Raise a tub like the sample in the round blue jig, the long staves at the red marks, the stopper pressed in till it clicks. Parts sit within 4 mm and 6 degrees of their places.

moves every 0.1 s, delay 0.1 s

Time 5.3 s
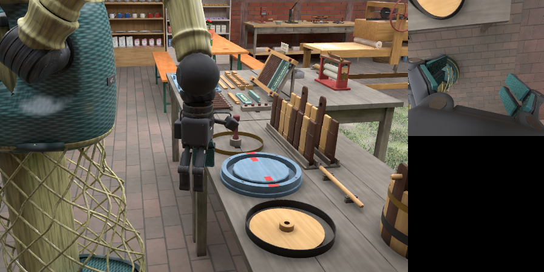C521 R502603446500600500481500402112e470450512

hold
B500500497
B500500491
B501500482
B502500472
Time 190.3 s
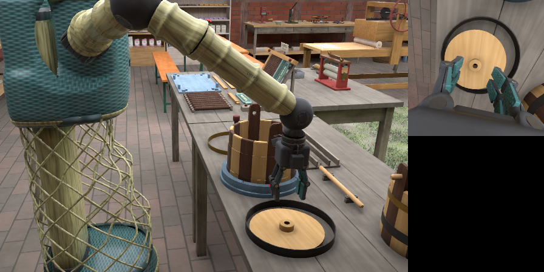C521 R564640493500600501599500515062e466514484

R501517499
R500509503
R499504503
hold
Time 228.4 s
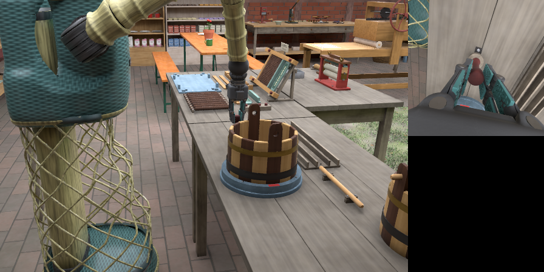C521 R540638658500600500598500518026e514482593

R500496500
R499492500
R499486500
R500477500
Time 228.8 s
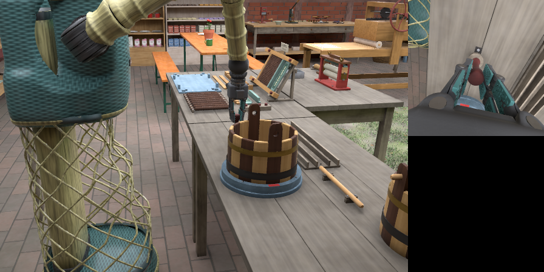C521 R540636658500600500598500518026e513481593

R500470497e490485482
R502462491e487482472
R504457483e483480465
R506453475e480479458
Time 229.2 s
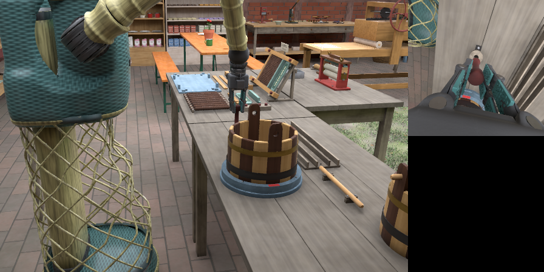C521 R540624657501600500598499518026e508474585

R506452470e478480454
R508452466e476482453
R509452464e474484453
R509452463e472486454
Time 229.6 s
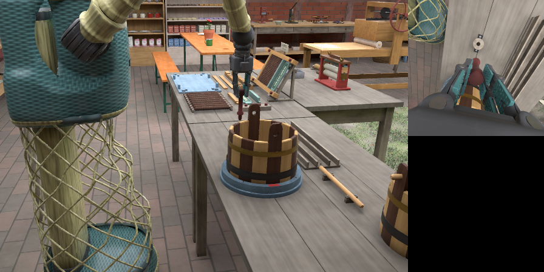C521 R543603644501600501598499518026e498465566

R509453463e472489456
R509455461e472492458
R510458459e472494460
R511465455e474498461
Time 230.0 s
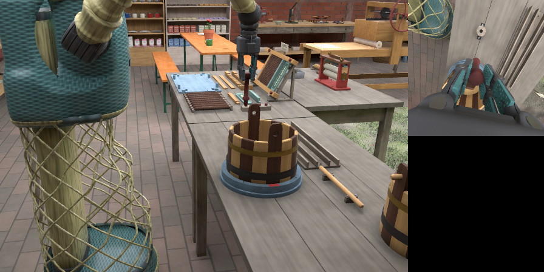C521 R546582627501600501598499518026e485460546

R512474451e477503462
R512488448e481509464
R513502447e486513466
R513516449e492517470
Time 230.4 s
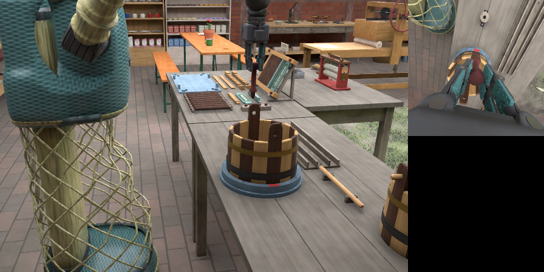C521 R551571606501600501598499518026e474461528

R511526453e497518475
R509534458e501520479
R509537464e504520483
R506542474e510519491
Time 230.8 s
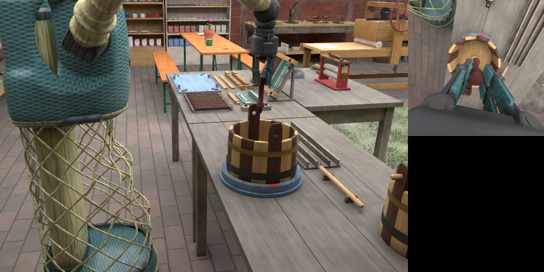C521 R555581585500600501598500518026e472469516

R503547485e515518497
R502547494e518516503
R500544499e519515506
R499538501e517514506
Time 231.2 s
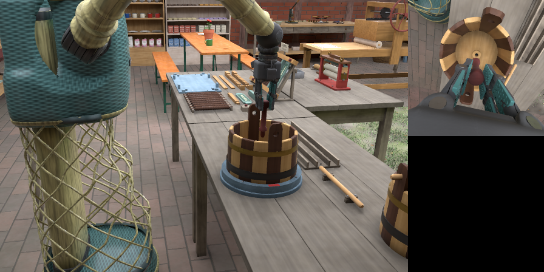C521 R557601577500600500598500518026e478478514

R499533501e515512505
R499525500e512510504
R500518500e508507503
R500510500e504505501
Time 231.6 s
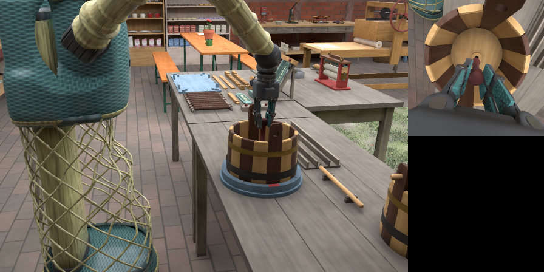C521 R557616577500600500598500518026e485483516

R499504500
hold
hold
R500500501
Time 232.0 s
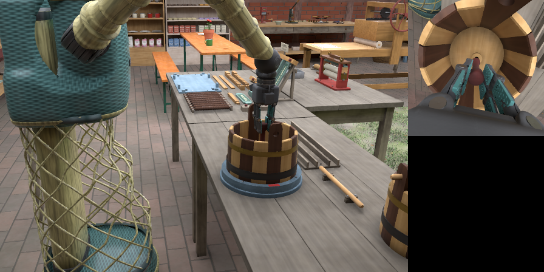C521 R557619577501600500598499518026e486484516

hold
hold
hold
R501501501
R502504502
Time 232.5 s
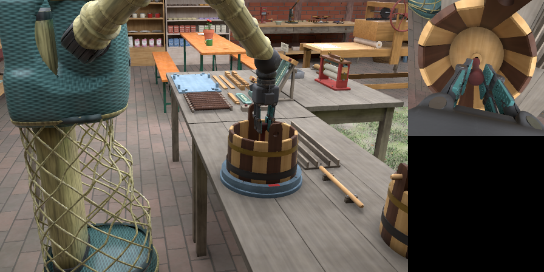C521 R557619577501600500598499518026e486484517

R502507502
R501508501
R499509501
R499510501
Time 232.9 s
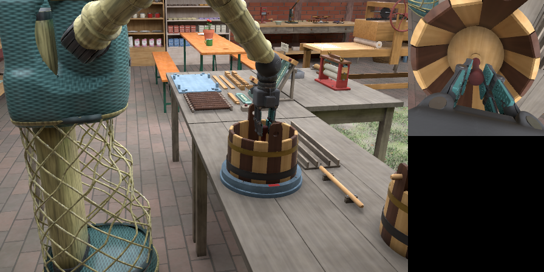C521 R558622577500600500598500518026e488486518

R500511501
R500510500
R499510500
R499510500
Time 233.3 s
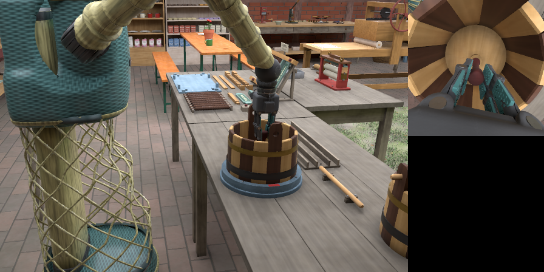C521 R558627577500600500598500518026e490487519

R500509501e504506500
R500511501e505508500
R500513500
R500514500
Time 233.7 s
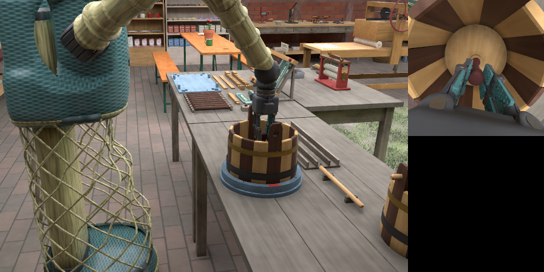C521 R558628577501600500598499518026e491489519

hold
hold
hold
R500508500
R500503501
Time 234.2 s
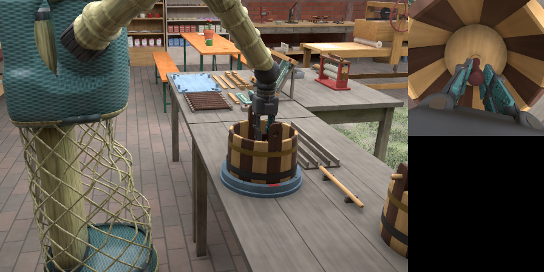C521 R558628577501600500598499518026e491489519

R500499501
R500496501
R500494501
R500494501
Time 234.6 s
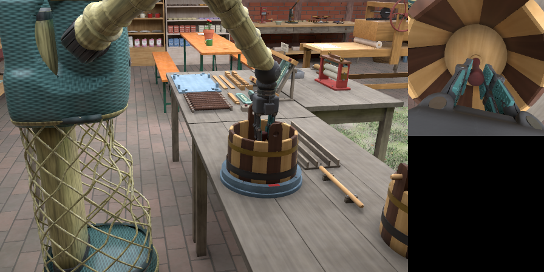C521 R558628577500600500598500518026e491488519

hold
hold
hold
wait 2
R499501501
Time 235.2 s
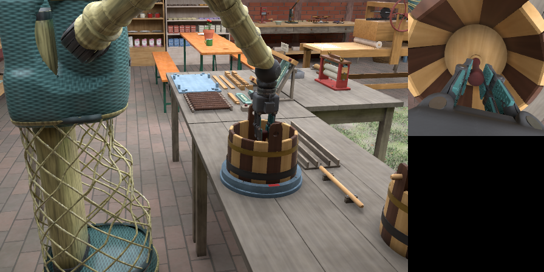C521 R558627577500600500598500518026e490488519

R499504501500500500520
hold
R500500500
hold
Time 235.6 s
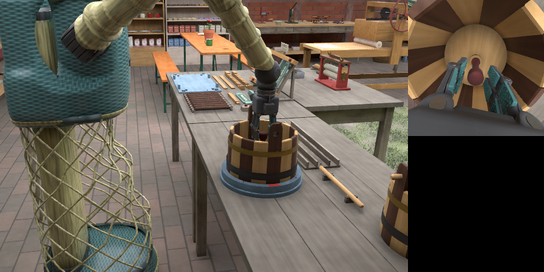C521 R558628577500600500598500518046e491488519

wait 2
R500499501
R500496501
R500492500
R499488500
